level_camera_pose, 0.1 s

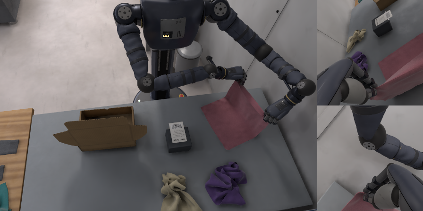R 459 990 729, 53 85 0, 83 -52 19, 0, tips 15 39 125, 21 52 126, 3 52 125, -13 47 122, -28 49 110. L 556 988 503, 8 100 -2, 88 -6 47, 0, tips 14 -39 125, 21 -51 126, 3 -52 126, -13 -47 121, -28 -49 109. Base. Camera 1196, 2 87 49, 100 -3 0
R615747432553585500583448519000t500500500i500500500m500500500r500500500l500500500 L639747376508600498588494547000t500500500i500500500m500500500r500500500l500500500 B500500500

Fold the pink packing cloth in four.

R617750433553585501583447518000t505537481i498478489m501490495 L641749376508600500588493548000t506464481i497521490m501511494
